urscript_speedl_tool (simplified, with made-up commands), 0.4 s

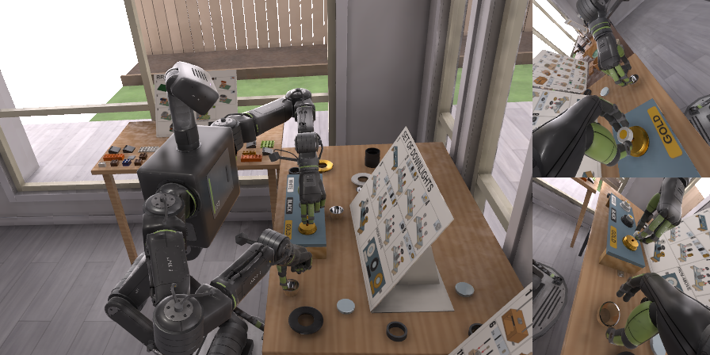R -5 871 896, -1 100 -1, 48 1 88, 54, tips 15 12 125, 24 81 125, 6 82 126, -10 40 66, -21 39 59. L 56 821 1096, -1 100 -1, -2 1 100, 21, tips 14 -28 124, 24 -63 125, 6 -64 125, -11 -42 56, -22 -42 51. Base. Camera 1752, -4 52 85, 100 8 0

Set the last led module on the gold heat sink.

right: speedl(in_tool([0.000, 0.000, 0.000, 0.00, 0.00, 0.00]), a=5)
right: rq_move(110)
right: set_thumb([0.000, 0.000, 0.000])
right: set_index([0.000, 0.000, 0.000])
right: set_middle([0.000, 0.000, 0.000])
right: set_ring([0.000, 0.000, 0.000])
right: set_little([0.000, 0.000, 0.000])
left: speedl(in_tool([0.000, 0.007, 0.014, 0.03, 0.03, 0.00]), a=5)
left: rq_move(238)
left: set_thumb([0.000, 0.000, 0.000])
left: set_index([0.000, 0.000, 0.000])
left: set_middle([0.000, 0.000, 0.000])
left: set_ring([0.000, 0.000, 0.000])
left: set_little([0.000, 0.000, 0.000])
set_base([0.000, 0.000, 0.000])
